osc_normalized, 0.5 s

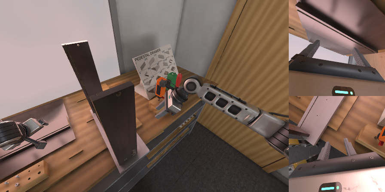R 468 -112 131, 13 53 -84, 97 -24 0, 44. L 436 467 91, 50 42 -76, -73 67 -12, 105. Base. Camera 124 -9 544, 75 -8 -66, -10 -99 0

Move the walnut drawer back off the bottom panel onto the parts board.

[0.000, 0.000, 0.000, 0.000, 0.000, 0.000, 0.19, 0.121, -0.128, -0.011, -0.381, 0.087, 0.387, -1.00, 0.000, 0.000, 0.000]
